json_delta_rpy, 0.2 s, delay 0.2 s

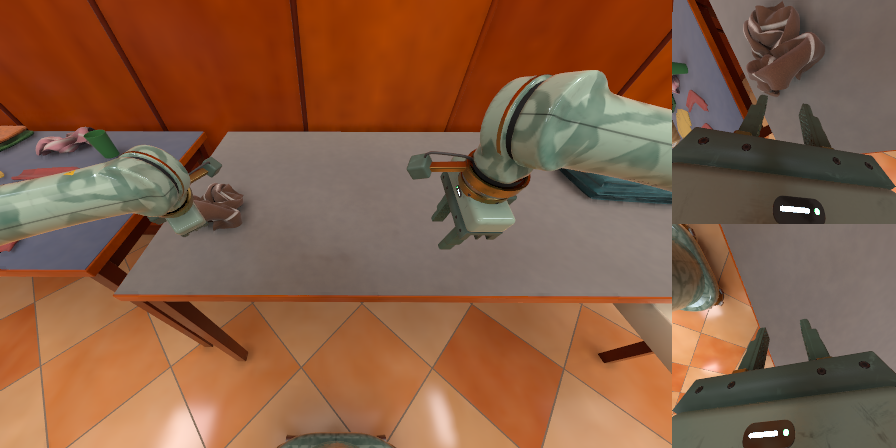R 469 -187 924, 21 1 -98, 98 0 21, 45. L 558 316 871, 50 33 -80, -60 -54 -60, 45. Base. Head 0 48. Camera 215 0 1219, 67 0 -74, 0 -100 0

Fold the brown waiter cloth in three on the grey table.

{"left": {"position": {"x": -0.4, "y": -3.1, "z": -5.0}, "rotation": {"roll": 2.9, "pitch": -4.0, "yaw": -5.4}}}
